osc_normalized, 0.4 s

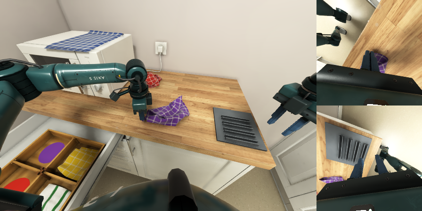R 389 -329 293, 0 0 -100, -90 -43 0, 35. L 442 130 209, 1 1 -100, 97 26 1, 2. Base. Head 8 42. Camera 112 12 583, 73 10 -67, 14 -99 0

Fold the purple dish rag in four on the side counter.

[0.000, 0.000, 0.000, 0.000, 0.000, 0.000, 0.36, -0.085, 0.232, 0.043, 0.011, -0.002, -0.100, 1.00, 0.000, 0.000, 0.000, 0.000, 0.000]
